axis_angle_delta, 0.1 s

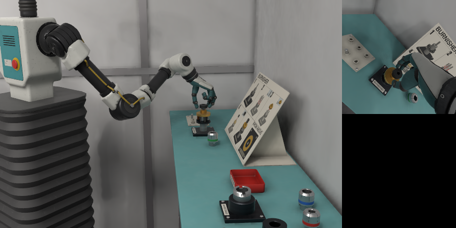R 545 -409 130, 1 1 -100, 85 -53 1, 40, tips 15 19 124, 24 74 125, 6 74 126, -10 40 65, -22 40 59. Base. Camera -884 -1444 578, 73 63 -27, 65 -76 -2

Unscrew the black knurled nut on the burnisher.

position: 0.1 0.1 0.0; rotation: 0.00 0.02 -1.00 30.5; gripper: 4.0; thumb: -0.1 0.0 0.0; index: 0.0 0.0 0.0; middle: 0.0 0.0 0.0; ring: 0.0 0.0 0.0; little: 0.1 0.0 0.1
